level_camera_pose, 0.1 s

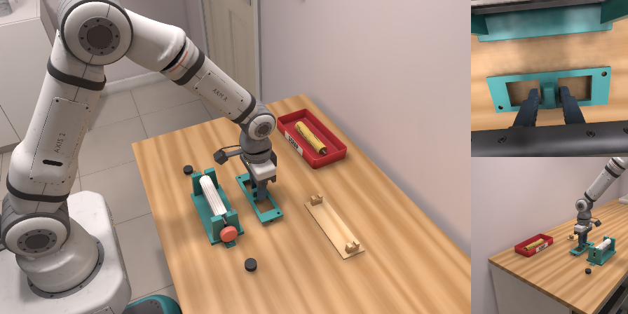R 11 714 651, 0 100 0, -37 0 93, 30. Base. Camera 750, -4 68 74, 100 7 0
R503679413500600500463500593030 B500500500

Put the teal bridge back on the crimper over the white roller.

R503679413500600500463500593000
